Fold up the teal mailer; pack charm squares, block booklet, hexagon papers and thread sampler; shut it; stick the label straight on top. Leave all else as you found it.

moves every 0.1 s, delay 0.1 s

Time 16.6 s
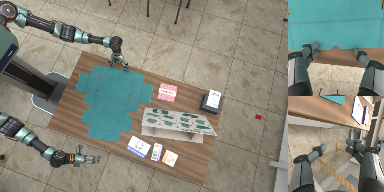C577 R420821223574567496566426487049t500466645i512533646m488533646e311771270 L450830379495595470404504527092t500555645i512447647m488446646e376772415

L492503468
L492503467t500498500m500502500
L493503468
L493503468
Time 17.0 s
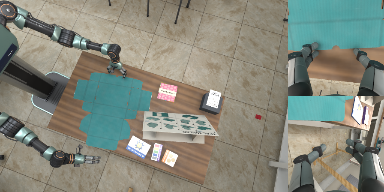C577 R420821223574567496566426487049t500466645i512533646m488533646e311771270 L448830367495595470404504527091t500555645i512447647m488447646e375772407

L492503467
L492503468m500501501
L492503469
L492503471
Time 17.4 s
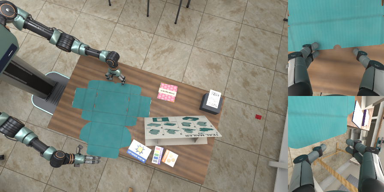C577 R420821223574567496566426487049t500466645i512533646m488533646e311771270 L446830354495595470404504527090t500554645i512447647m488447646e374771399

L493502476t500499501
L496496489
L497490501499498502500t500495501i500503500m500505501
R499498501 L494487507495488508500t500488500i500511500m500512500
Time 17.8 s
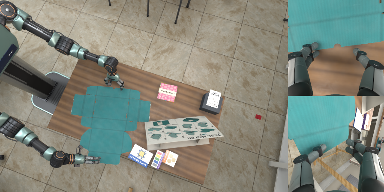C577 R420822223574567496566426487049t500466645i512533646m488533646e311771270 L445828348494595470404503526088t500553646i512448647m488448647e374770396

L488488508491477516500
L486490506488472521500i500511500m500511500
L487492504487471522500t500496500i500511500m500511500
L487493503487470524500t500497500i500505500m500505500
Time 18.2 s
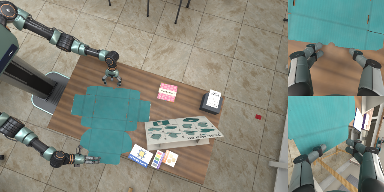C577 R420821223574567496566426487049t500466645i512533646m488533646e311771270 L440824350484586451403477491064t500542646i512460647m488461647e373774404

L487495503488472525500t500495500i500505500m500505500
L486496503489473527500i500504500m500503500
L485498504491477526500t500495500
L487500503494484519500t500494499i500505499m500505499
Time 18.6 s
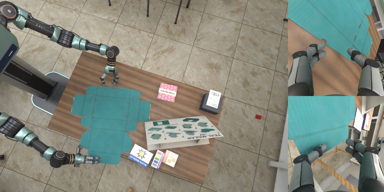C577 R420821223574567496566426487049t500466645i512533646m488533646e311771270 L434822351478570432428441463055t500537646i512466647m488466647e370777413

L491501501496492511500t500481496i500515497m500515497
Lt500498500i500500499m500499500
L498500500500499501500m500496501
Li500493501
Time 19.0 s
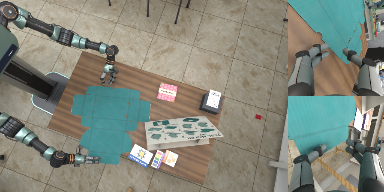C577 R420821223574567496566426487049t500466645i512533646m488533646e311771270 L432823351476565428438433460043t500530645i512471646m488470646e369779414

L498499500
Lm500499500
R499499500501503500500 Lt500501500
R501501495509514499500
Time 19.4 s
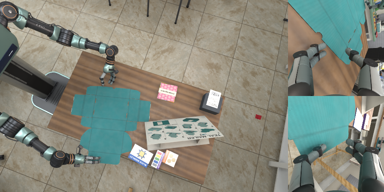C577 R420821223574567495566426486049t500466645i512533646m488533646e311771270 L432823351476565428438433460049t500533646i512467646m488467647e369779414

R502502491518527497500
R503502489522534495500
R503502489522535493500
R503500490522534491500
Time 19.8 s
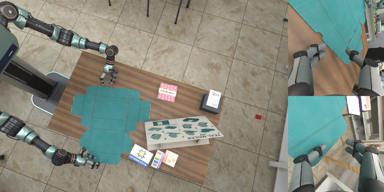C577 R422823218573565482544434440049t500466645i512533646m488533646e313771272 L432823351476565428438433460050t500534646i512467646m488467647e369779414

R503501492520532490500
R502507495513522492500 L496499499498499502500
R500514498505510496500 L493498497497499503500
R498516500500504498500 L494499498498499502500
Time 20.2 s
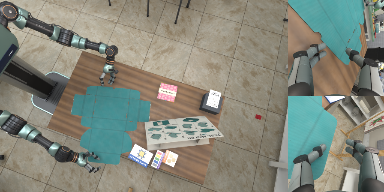C577 R423826215573562471515445418049t500466645i512533646m488533646e315770273 L431823350476563427440431461050t500534646i512467646m488467647e368780415

R497516501499503499500
R496518502499503499500
R497517502499503499500 L499499499
R497513502t500496501 L499499496
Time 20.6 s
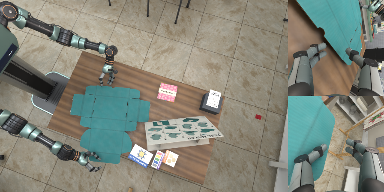C577 R423833215573560467510443418047t500469645i512533646m488533646e317768274 L430823350476563426440430461050t500534646i512467646m488467647e368780415

L498500492
Rt500495501 L498501487500499499500
R497500501t500494501 L497501483
R498497501500499501500 L497501481
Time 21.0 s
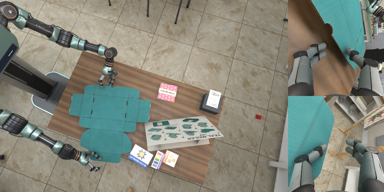C577 R423834215573560466509443418047t500468645i512533646m488533646e318767274 L430823345477563426440431460050t500534646i512467646m488467647e367780412

R498492501 L498501482501499499500
R498484501501498501500t500494501 L498499489
R498478502501497501500t500494501 L498499497
R498474502501496501500
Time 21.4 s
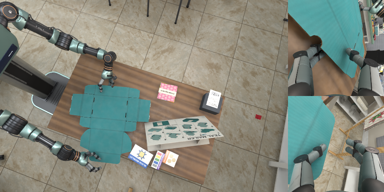C577 R423828215573561469512444418050t500465646i512533646m488533646e315771274 L429824340478564426440432459050t500534646i512467646m488467647e367780408

R500476504501496501500t500496501
R504485516502496501500t500501500
R507496532504495501500t500503499
R509502548507493501500t500504499
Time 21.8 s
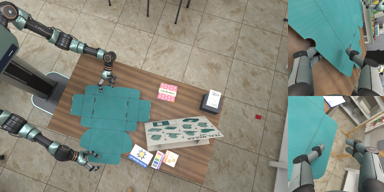C577 R425823222573564476518447417052t500463646i512533646m488533646e313774276 L429824340478564426440431459050t500534646i512467646m488467647e367780408

R509502556508492501500
R508503562509492502500
R507501563509492502500
R506500563509492503500 Li500500501
